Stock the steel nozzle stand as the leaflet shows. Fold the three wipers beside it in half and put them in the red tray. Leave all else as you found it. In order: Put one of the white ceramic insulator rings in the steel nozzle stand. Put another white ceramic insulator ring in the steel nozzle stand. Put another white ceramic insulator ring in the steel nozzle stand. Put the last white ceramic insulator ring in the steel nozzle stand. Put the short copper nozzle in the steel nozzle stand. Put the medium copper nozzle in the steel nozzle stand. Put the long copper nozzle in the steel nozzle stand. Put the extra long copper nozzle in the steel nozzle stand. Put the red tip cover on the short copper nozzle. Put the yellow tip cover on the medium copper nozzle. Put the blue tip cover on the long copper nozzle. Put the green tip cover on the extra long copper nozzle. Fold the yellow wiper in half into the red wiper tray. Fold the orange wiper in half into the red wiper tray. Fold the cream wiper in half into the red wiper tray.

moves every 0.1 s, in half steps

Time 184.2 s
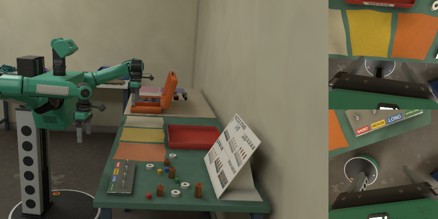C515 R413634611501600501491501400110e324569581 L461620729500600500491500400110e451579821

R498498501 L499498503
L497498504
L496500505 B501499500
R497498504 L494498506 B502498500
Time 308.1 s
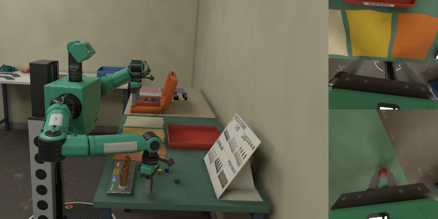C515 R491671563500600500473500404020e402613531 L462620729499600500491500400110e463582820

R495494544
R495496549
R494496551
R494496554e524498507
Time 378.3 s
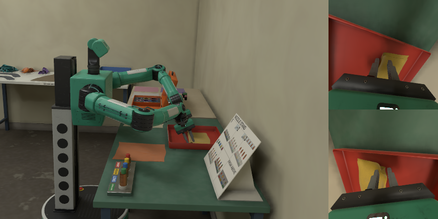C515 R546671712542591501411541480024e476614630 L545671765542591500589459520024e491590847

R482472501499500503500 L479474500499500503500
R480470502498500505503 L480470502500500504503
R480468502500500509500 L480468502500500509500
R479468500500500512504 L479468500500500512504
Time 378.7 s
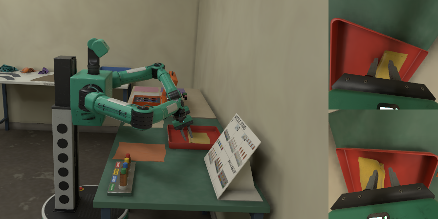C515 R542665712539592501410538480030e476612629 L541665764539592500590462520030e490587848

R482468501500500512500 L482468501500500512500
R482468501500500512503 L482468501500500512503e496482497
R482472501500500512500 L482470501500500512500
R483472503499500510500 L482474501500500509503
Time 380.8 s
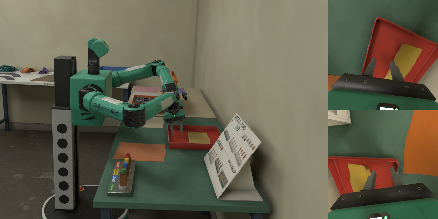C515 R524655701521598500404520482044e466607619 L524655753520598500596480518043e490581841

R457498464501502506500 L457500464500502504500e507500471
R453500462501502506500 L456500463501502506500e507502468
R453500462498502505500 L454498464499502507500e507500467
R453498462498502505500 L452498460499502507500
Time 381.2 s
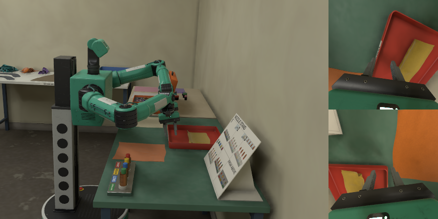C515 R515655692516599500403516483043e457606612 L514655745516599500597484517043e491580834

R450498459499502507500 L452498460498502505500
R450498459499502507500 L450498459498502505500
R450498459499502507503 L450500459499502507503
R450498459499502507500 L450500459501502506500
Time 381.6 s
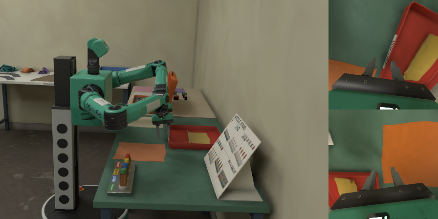C515 R504655683512599500402511485044e446607605 L504655735511599500598489516043e492581826

R450500459501502506500 L452498458501502506500
R450500459501502506500 L452498460499502507500
R450498459499502507500 L451498461499502507500
R452498460499502507500 L453498462498504505500
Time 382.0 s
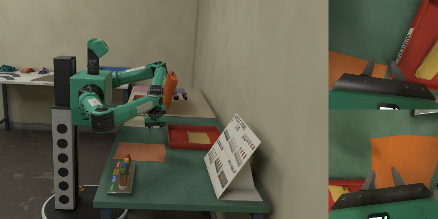C515 R493655673507600500401507486046e433607599 L494655726506600500599494514046e493581817

R453498462499502507500 L453498462498502505500
R454500464499502507500 L454500464501502506500
R455502465501502506503 L457502464501502506503
R458506466500502504500 L461508467500502504500
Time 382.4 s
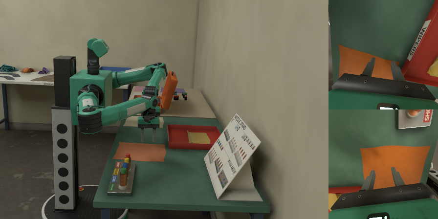C515 R484656664502600500401502488050e420608595 L484656718502600500599498512049e493582808

R463512470500502504500 L463512470499502503500
R467516475 L467516473499500503500
R471520477 L471520477
R475522480 L476524481
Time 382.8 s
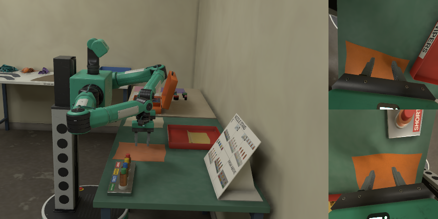C515 R477660658500600500401500489049e409608593 L477660711500600500599500512049e492585801

R480524484 L480524484
R483522486 L483524486
R485520490 L485520490
R491510496 L491510496
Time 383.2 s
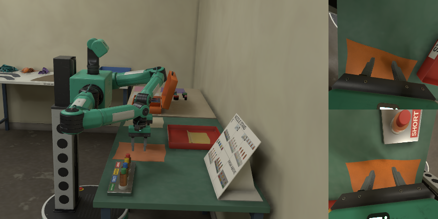C515 R473665654500600500401500489049e402608593 L474665708500600500599500512049e492587796

R496502500 L496502500
hold
hold
hold
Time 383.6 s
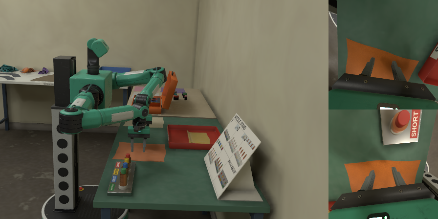C515 R473666654500600500401500489049e402608593 L473665708500600500599500512049e492588796

R501506502 L500506500
R503514501 L502514499
R502520499 L502522499
R502522499 L503526501
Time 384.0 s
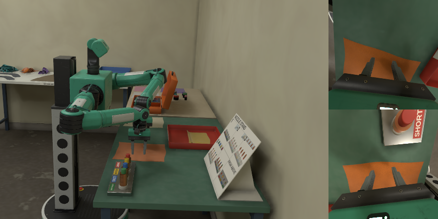C515 R474669654500600500401500489049e402608593 L474669707500600500599500512049e492589795

R501524502 L501528502
R499524503 L498526501
R498520501 L498522501
R500516500 L498518501e500506496
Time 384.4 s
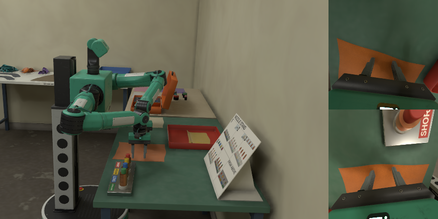C515 R474675654500600500401500488049e403609593 L474675707500600500599500512049e492593794

R498512501 L498514501
R498508501 L498508501
R498504501 L499506503
R499502503 L499504503
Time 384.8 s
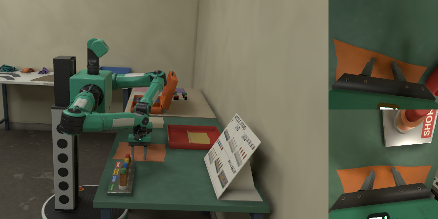C515 R474676654500600500401500488049e403609593 L474677707500600500599500512049e492593794

hold
R498502501
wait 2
R498502501500500500495 L498500501500500500496
hold
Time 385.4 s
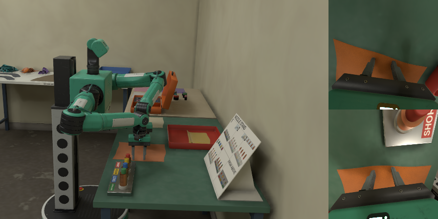C515 R474676654500600500401500488045e403609593 L474677707500600500599500512045e492594794

hold
L498500501500500500497
hold
hold
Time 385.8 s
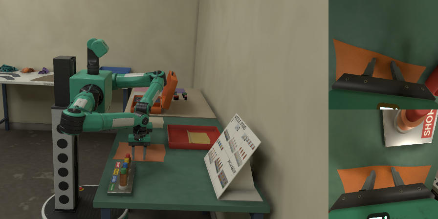C515 R474676654500600500401500488045e403609593 L474677707500600500599500512043e492593793

R498502501500500500495 L497500502498500501497
hold
L498500501500500500500
hold
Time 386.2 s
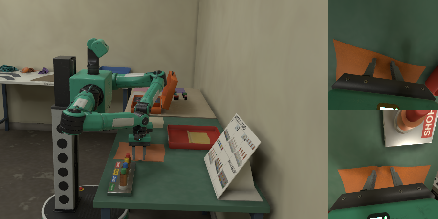C515 R474676654500600500401500488041e403609593 L474677707500600500599500512040e492594794

R498502501500500500494 L497500502500500500495
hold
hold
hold
R498502501500500500495 L498500501500500500495
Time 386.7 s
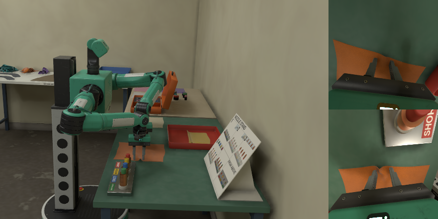C515 R474676654500600500401500488031e403609593 L474677707500600500599500512030e492593794

hold
R498502501500500500497
hold
R498502501500500500496 L498500501500500500495
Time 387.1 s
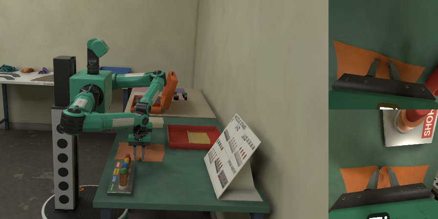C515 R474676654500600500401500488025e403609593 L474677707500600500599500512025e492593794

hold
L497500502500500500497
hold
R498502501500500500495 L498500501500500500497
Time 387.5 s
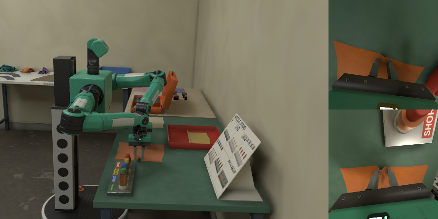C515 R474676654500600500401500488021e403609593 L474677707500600500599500512020e492593793

hold
hold
hold
R498502501500500500494 L499500503498500501495
hold
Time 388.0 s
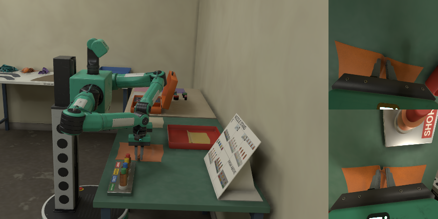C515 R474676654500600500401500488015e403609593 L474677707500600500599500512015e492594794

L499500503500500500500
hold
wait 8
R498502501498500501492 L498500501500500500492
R498502501498500501492 L498500501500500500492
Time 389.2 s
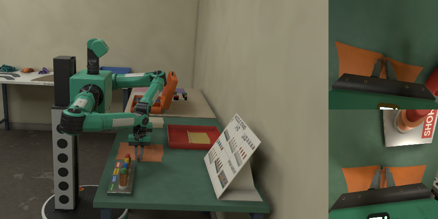C515 R474676654500600500401500488010e404609593 L474677707500600500599500512005e492594794

R498502501500500500495
L497500502500500500495
hold
hold
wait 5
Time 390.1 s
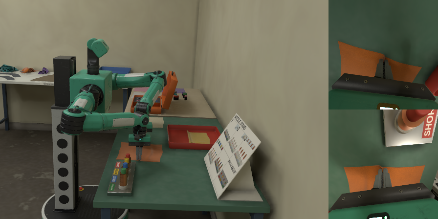C515 R474676654500600500401500488003e404609593 L474677707500600500599500512002e492594794

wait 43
R497494502 L498492501
R497486502 L498484501
R498478501 L499476503
R498472501 L499472503
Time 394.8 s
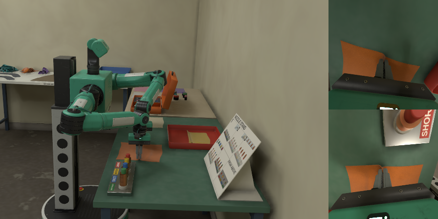C515 R474674654500600500401500488003e403609593 L474674707500600500599500512002e492592794

R498470501 L499470503
R498468501 L499470503
R499466503 L499468503
R499464503 L498464501
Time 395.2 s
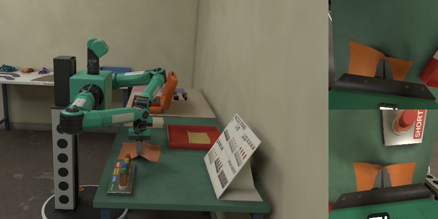C515 R474667654500600500401500488003e402608593 L474668707500600500599500512002e492589795

R498462501 L497462502
R498462501 L497460502
R498460501 L497458502
R498460501 L499460503
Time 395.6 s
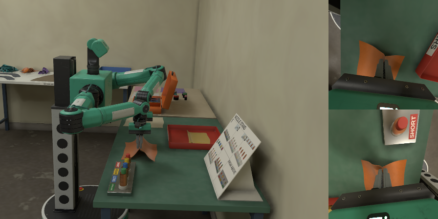C515 R474659654500600500401500488003e402608593 L474660707500600500599500512002e491585796

R498458501 L499458503
R499458503 L499460503
R499460503 L497460502
R498460501 L497460502
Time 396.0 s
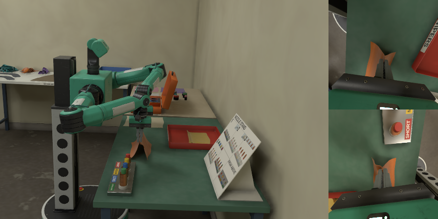C515 R474651654500600500401500488003e404607593 L474651707500600500599500512002e490580797

R497462499 L499462503
R498464501 L499462503
R497466504 L499466503
R498468501 L498468501
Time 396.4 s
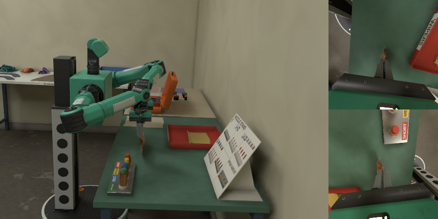C515 R474643654500600500401500488003e405607593 L474643707500600500599500512002e489577798

R498470501 L497472502
R498472501 L497474502
R499476503 L499476503
R498480501 L499480503
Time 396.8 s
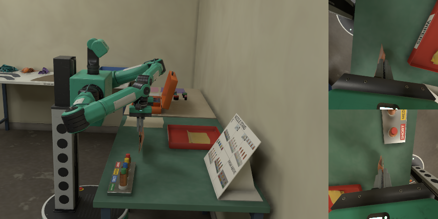C515 R474637654500600500401500488003e407606593 L474637707500600500599500512002e489574799

R498488501 L497488504
hold
hold
hold
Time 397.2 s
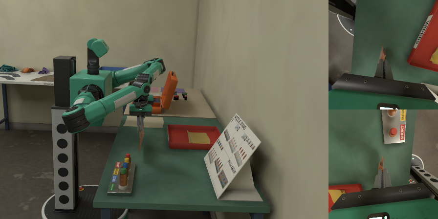C515 R474636654500600500401500488003e407606593 L474636707500600500599500512002e488574799

R507492508 L507492508
R516484512 L516486512
R522482515499500498500 L522482515501500497500
R525482516 L525482516
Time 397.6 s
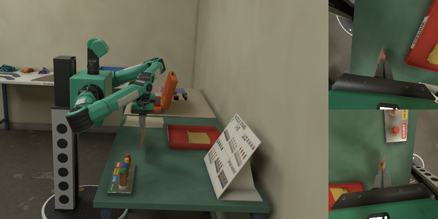C515 R477634656500600500401500488003e412606594 L478634709500600500599500512002e489573801

R526480518499500498500 L526480518501500497500
R529480518499500498500 L528482521
R532482521500500496500 L532484524499500498500
R536486523 L536484523501500497500
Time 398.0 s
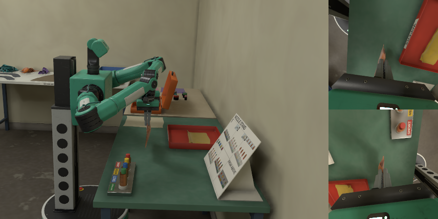C515 R484630660502600500401502488003e422605596 L484630713502600500599498512002e489572806

R539488524 L537488525501500497500
R540490526499500498500 L541490528500500496500
R542494527500500496500 L542494529
R543496528 L543496531501500497500
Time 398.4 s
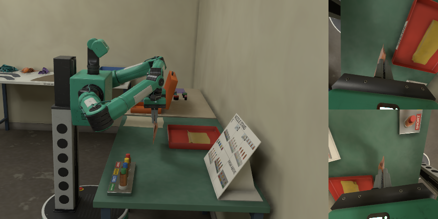C515 R493628665504600501401504488003e433605599 L493629718504600500599496512002e490572811

R544496530498500497500 L545498532501500497500
R549498530498500497500e548490521 L548498533500500496500
R550498532500500496500e548490524 L548498533
R550496532 L548498533501500497500
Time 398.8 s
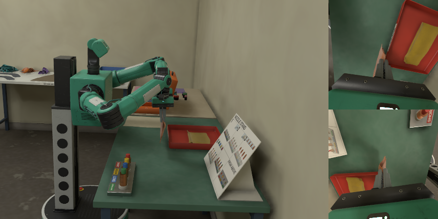C515 R504628672506600500401506488003e443603604 L504629725506600500599494512002e490573817

R551498533500500496500 L552498535500500496500
R554498534 L552498535500500496500
R554498534500502496500 L553498537
R554498534500502496500 L554498536501500497500
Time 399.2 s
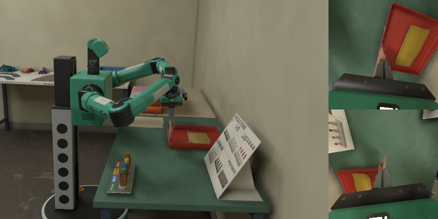C515 R516628679508600500401508488003e455603610 L516629732508600500599492512002e491575823

R554498534500500496500 L554498536502500495500
R554496534500500496500 L553498537
R556496535500500496500 L553496537500500496500
R556496535500500496500 L555496538500500496500
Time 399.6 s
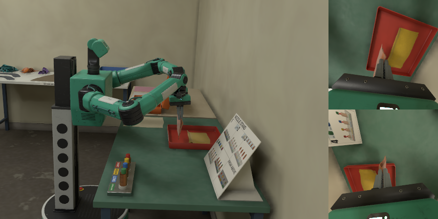C515 R528628686510599501401510489003e465603618 L528629739511599500599490511002e491577827

R556498535499500494500 L555498538500500496500
R554498534 L553498537e500504509
R554498534500500496500 L553498537500500496500
R554496534500500496500 L552498535
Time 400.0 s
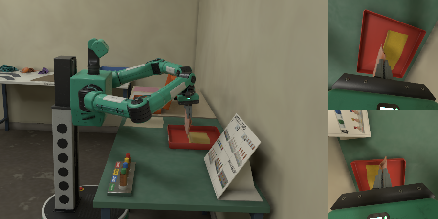C515 R541628694513599501401513489003e474602627 L541628747513599500599487511002e491577830

R553496532500500496500 L551498533500500496500
R553496532500500496500 L551498533
R550496532 L548498533500498496500
R547496531500500496500 L548498533
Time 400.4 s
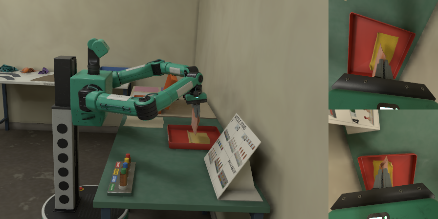C515 R553628701514599501402514488003e481601637 L552629754515599500598485512002e491579831

R546496529499500494500 L545496532500500496500
R545498527 L544498530
R542498527 L542500529503500496500
R544500526500500496500 L541502528503500496500
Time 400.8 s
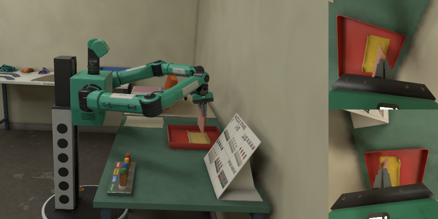C515 R563628707516599500402516488003e486600646 L563629760517599500598483512002e492581831

R541504520 L538506522500500496500
R538510518500500496500 L538510518
R533516514 L534516515501500497500
R531520510 L532520512501500497500
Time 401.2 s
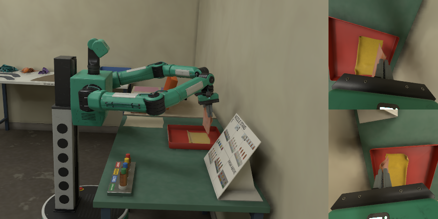C515 R572631711519598501402519488003e490600653 L571631764519598500598481511002e493584828

R526520506500500496500 L527522508
R524522505 L522522506501500497500
R519522501 L518520504500500496500
R514520501 L515520503
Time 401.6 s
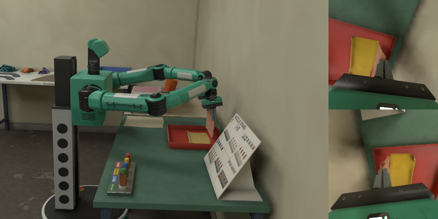C515 R577636712520598501403520488003e492602657 L577637765520598500597480511002e494587826

R507510501 L508512502
hold
R497496499
hold
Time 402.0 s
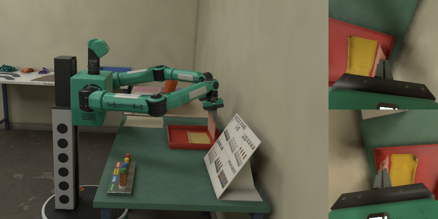C515 R578638712520598501403520488003e492603658 L578638765521598500597479511002e494588825

hold
hold
hold
hold
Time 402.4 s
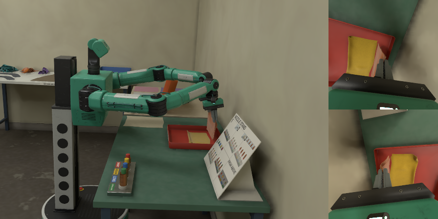C515 R579638712520598501403520488003e492603658 L578638765521598500597479511002e494588825

hold
hold
hold
hold
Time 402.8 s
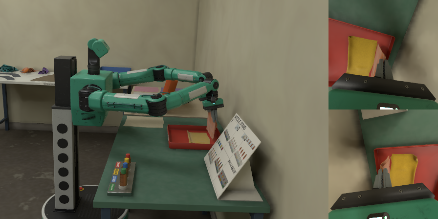C515 R578638712520598501403520488003e492603658 L578638765521598500597479511002e494588825

hold
hold
hold
hold
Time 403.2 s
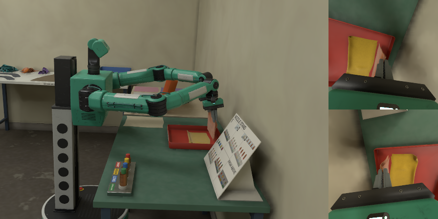C515 R578638712520598501403520488003e492603658 L578638765521598500597479511002e494588825

hold
hold
hold
hold
hold
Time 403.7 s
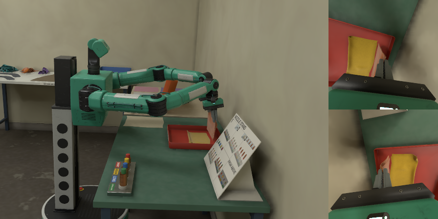C515 R578638712520598501403520488003e492603658 L578638765521598500597479511002e494588825

hold
hold
R494502501499500498500 L492504502
R489508501 L488508502501500497500
R485512502499500498500 L486512503
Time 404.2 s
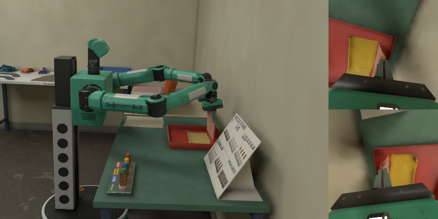C515 R577639712521598500403521488003e492603657 L577640765522598500597478511002e494588826

R485512502501500497500 L486512503
R484514500500500496500 L483514503501498497500
R481516499 L482514501
R479516500499500498500 L480514502500500496500
